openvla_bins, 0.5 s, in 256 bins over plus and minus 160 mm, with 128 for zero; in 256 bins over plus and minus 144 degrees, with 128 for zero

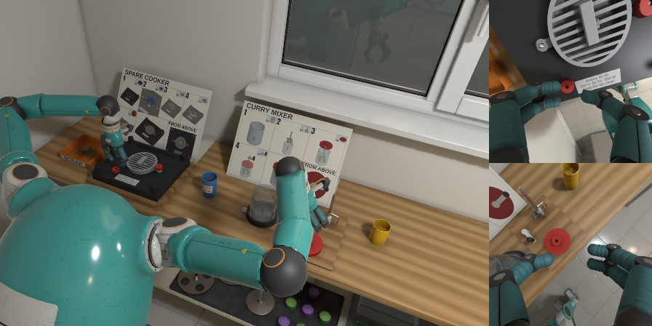R 201 157 1166, 38 59 71, 39 60 -70, 45, tips 0 -32 130, 12 31 131, -12 30 131. L -463 -4 1469, -6 78 62, 71 47 -52, 27, tips 0 23 129, 12 -21 131, -12 -21 131. Base. Camera 1043, 6 -78 -63

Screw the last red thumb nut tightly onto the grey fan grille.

128 128 128 128 128 128 91 128 128 128 128 128 128 128 128 128 123 128 128 128 127 127 55 128 128 128 128 128 128 128 128 128 128 128 128
